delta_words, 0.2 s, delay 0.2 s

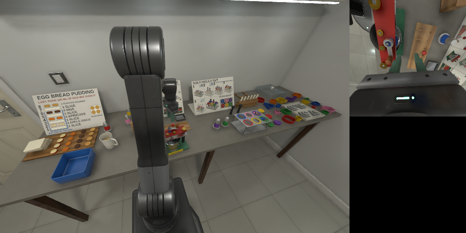R -27 498 575, -1 100 0, -52 0 86, 36. Base. Camera 685, 0 65 76, 100 0 0

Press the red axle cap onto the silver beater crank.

R right 4 down 14 away 54 cw 17 B500500500
